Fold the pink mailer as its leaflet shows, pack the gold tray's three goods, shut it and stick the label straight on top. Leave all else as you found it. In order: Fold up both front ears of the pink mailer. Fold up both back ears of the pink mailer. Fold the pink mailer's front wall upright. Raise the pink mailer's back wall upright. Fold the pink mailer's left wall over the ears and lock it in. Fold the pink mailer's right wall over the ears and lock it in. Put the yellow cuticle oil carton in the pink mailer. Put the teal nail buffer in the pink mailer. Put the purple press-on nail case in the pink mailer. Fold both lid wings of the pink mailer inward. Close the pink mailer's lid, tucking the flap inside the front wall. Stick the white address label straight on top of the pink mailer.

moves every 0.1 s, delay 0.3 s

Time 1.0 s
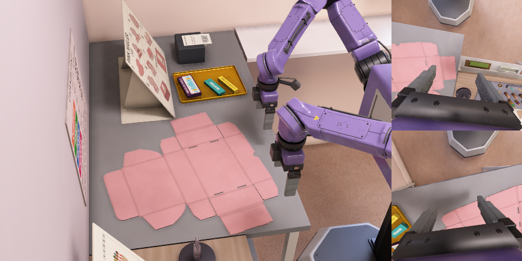C542 R556773566500600500513500401094e606689627 L558746473500600500513500401094e627678426

hold
R490501506500498500500 L500509506500498500500
R473502515500495500488 L500523516500495500488
R459503523500492500500 L499536524500492500500
R454505527500491500476e484516501 L499541527500491500477
R453505527500490500500e483517500 L499541527500490500500e480505519
R454504527500490500460e482516497 L500540527500490500460e479506520
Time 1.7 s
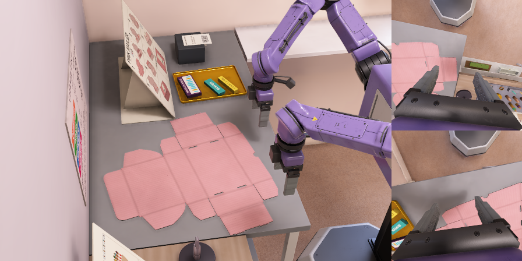C542 R548773570500600500518500402082e604691627 L558752477500600500518500402082e624678429

R454503526500490500460e481515494 L500540527501490500460
R453503526500491501471e480515491 L500541527501491500471
R463503521500493501500 L500532521501493501500
R480502512 L500517512
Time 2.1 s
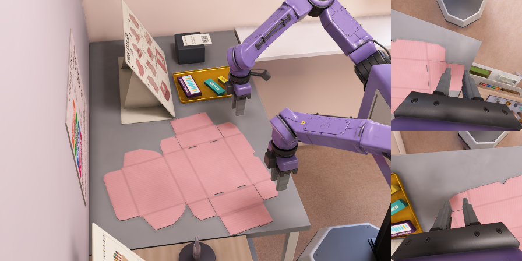C542 R531775580501600500530500405019e597698626 L558768487500600500531499405019e615680437

hold
L501499500500500500500
L501499499
hold
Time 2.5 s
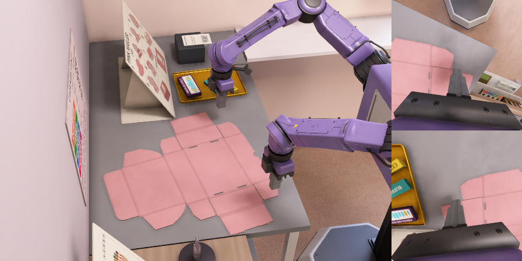C542 R521776586500600500536499407000e593701624 L557776493500600500537500407000e611681442

hold
L500500500
hold
hold
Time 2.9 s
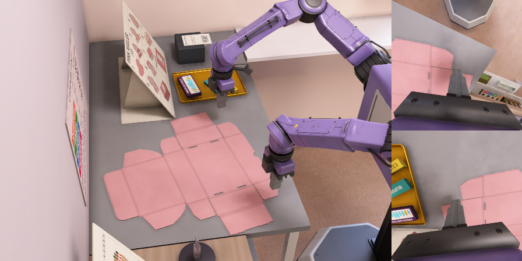C542 R521776585500600500536500407000e593701624 L557776493500600500537500407000e611681442

hold
R500516500 L500516500
R500532499 L501532499
R500541499 L501541499
R499538500 L500537499
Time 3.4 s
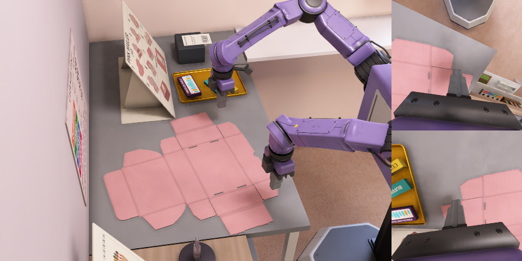C542 R521776585500600500536500407000e593701624 L557776493500600500537500407000e611682442

R500529500e493513501 L500529500e488512503
R501521500 L501521500
R501511500 L500512500
hold
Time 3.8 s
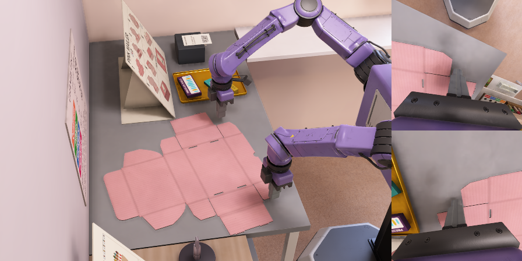C542 R521790585500600500536500407000e590706623 L558790493501600500536500407000e605686445

hold
hold
hold
hold
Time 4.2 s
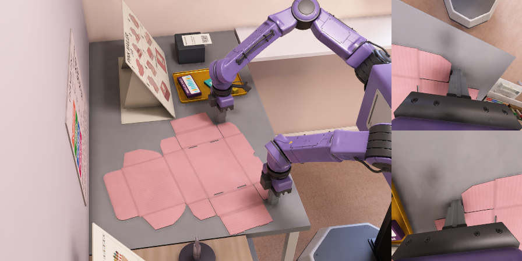C542 R521793585499600500536500407000e589707623 L558793493500600500536500407000e604688445

hold
R501502497 L498502502
R501501495 L497502504
R502501492 L496501507
R502501492 L496501508
R501500494 L497501507
R501499495 L497499505
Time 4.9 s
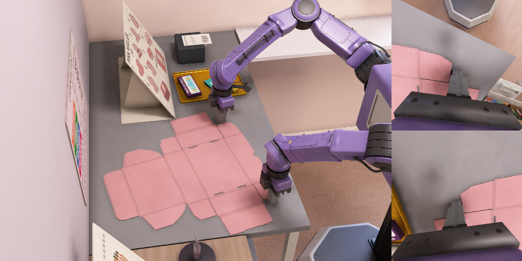C542 R522793584500600500536500407000e589707623 L557793494500600500537500407000e604688446

R501492494 L497492506
R503485494 L498485506
R511485494499501499500 L502485504502501501500
R521491495499503499500 L506491502502503501500
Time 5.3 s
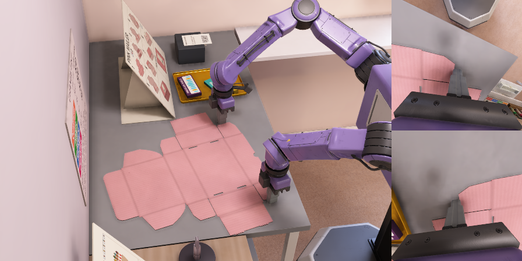C542 R522793583499600501536501407000e589706622 L557793494501600498536498407000e604688447

R529498497498505499500 L510497500502505501500
R534500497498506499500e519497519 L513499499502506500500
R538501497498507499500 L514499499501507500500
R540500497499507499500 L515499498501507500500
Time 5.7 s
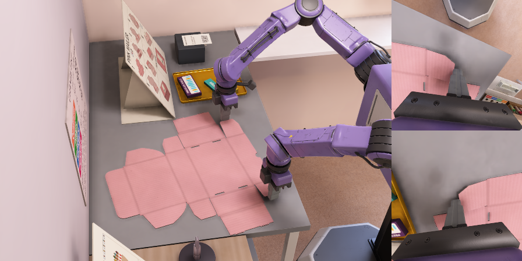C542 R527789583499600502533502406000e593702625 L559789494500600499533499406000e606686446

R540500496498507499500 L515499498502507500500e506498488
R538500496498506499500 L514499498502507501500e505499487
R534500496498506499500 L512499499502506500500
R528499495499505499500 L510498501501505500500
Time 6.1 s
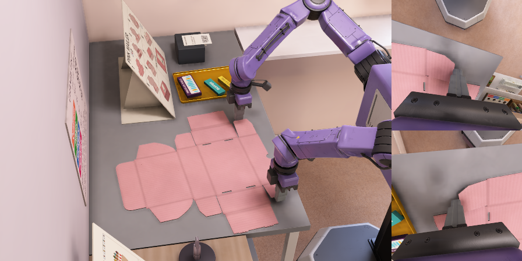C542 R540789584499600501525502403000e601701631 L564789492500600498525498403000e608684443

R519491493e511498506 L506490506
R511484490 L502483510
R506483490 L500482510502501500500
R503490493 L500489507
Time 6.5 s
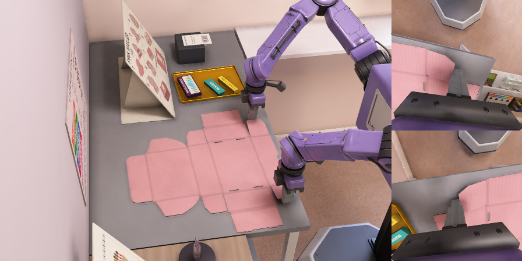C542 R550788583499600502518502402000e607700635 L568788491500600498519498402000e610683440

R501503502 L501502498
R499514510 L502514490
R499524511 L503523488
R499526507 L502526492
